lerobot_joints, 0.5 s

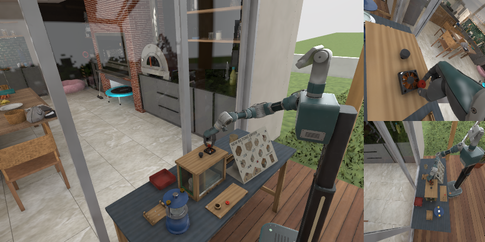R joints 58 23 -69 91 37 -67 39, 605 39 1027, 2 -1 -100, 91 42 1, 9, tips 16 30 124, 15 63 126, 6 45 69, -10 42 62, -22 40 56. Torso joints 859. Base. Camera 178 1203 1803, 43 -79 -43, -89 -46 -5
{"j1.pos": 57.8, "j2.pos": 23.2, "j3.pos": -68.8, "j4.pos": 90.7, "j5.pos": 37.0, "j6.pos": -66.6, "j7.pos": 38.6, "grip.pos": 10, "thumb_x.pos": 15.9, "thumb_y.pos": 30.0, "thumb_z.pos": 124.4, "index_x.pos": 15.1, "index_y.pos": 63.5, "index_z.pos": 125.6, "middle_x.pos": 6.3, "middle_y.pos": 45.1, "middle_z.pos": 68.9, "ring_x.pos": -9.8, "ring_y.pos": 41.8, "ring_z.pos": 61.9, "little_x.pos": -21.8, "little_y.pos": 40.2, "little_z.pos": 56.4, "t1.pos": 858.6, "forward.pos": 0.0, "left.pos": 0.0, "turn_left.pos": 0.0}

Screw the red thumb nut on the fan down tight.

{"j1.pos": 57.9, "j2.pos": 23.2, "j3.pos": -68.8, "j4.pos": 90.6, "j5.pos": 37.0, "j6.pos": -66.6, "j7.pos": 38.6, "grip.pos": 16, "thumb_x.pos": 9.4, "thumb_y.pos": 26.3, "thumb_z.pos": 124.4, "index_x.pos": 22.0, "index_y.pos": 67.1, "index_z.pos": 125.7, "middle_x.pos": 6.2, "middle_y.pos": 45.1, "middle_z.pos": 68.1, "ring_x.pos": -9.8, "ring_y.pos": 41.8, "ring_z.pos": 61.9, "little_x.pos": -21.5, "little_y.pos": 40.2, "little_z.pos": 56.6, "t1.pos": 858.7, "forward.pos": 0.1, "left.pos": 0.1, "turn_left.pos": 0.0}
